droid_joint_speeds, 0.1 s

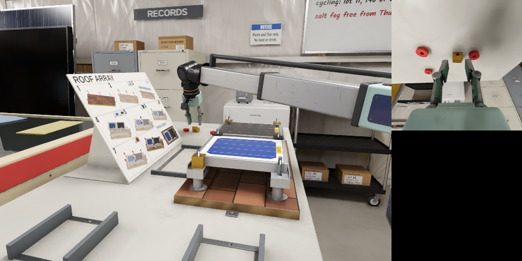R joints -65 96 246 246 -18 -85 57, 526 871 935, 35 5 -93, -14 99 0, 36. Torso joints 557. Base. Camera -542 378 1157, 89 41 -22, 42 -91 0

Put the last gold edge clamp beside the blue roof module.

[0.00, 0.00, 0.000, 0.000, 0.00, 0.00, 0.00, 0.62, 0.000, 0.000, 0.000, 0.00]
